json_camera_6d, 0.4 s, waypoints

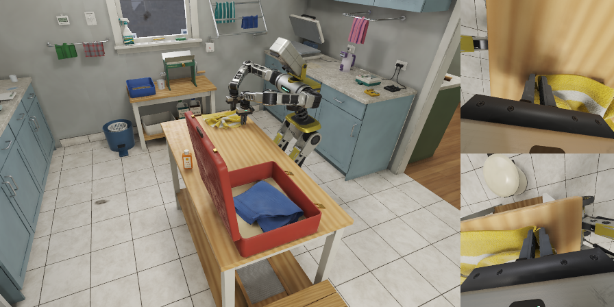R 21 -335 2208, -5 84 54, 92 -17 35, 10. L 96 -223 2040, -5 84 54, -92 17 -35, 11. Base. Camera 1818, -1 -83 -56
{"right": {"position": [0.021, -0.335, 2.208], "rotation": [-0.383, -0.514, 0.767, 0.922, -0.171, 0.346], "gripper": 0.010}, "left": {"position": [0.096, -0.223, 2.040], "rotation": [0.381, 0.515, -0.768, -0.923, 0.167, -0.346], "gripper": 0.011}, "base": [0.000, 0.000, 0.000]}

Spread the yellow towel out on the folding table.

{"right": {"position": [0.021, -0.333, 2.210], "rotation": [-0.382, -0.514, 0.768, 0.923, -0.176, 0.342], "gripper": 0.005}, "left": {"position": [0.098, -0.221, 2.041], "rotation": [0.378, 0.513, -0.771, -0.925, 0.175, -0.337], "gripper": 0.006}, "base": [0.000, 0.000, 0.001]}
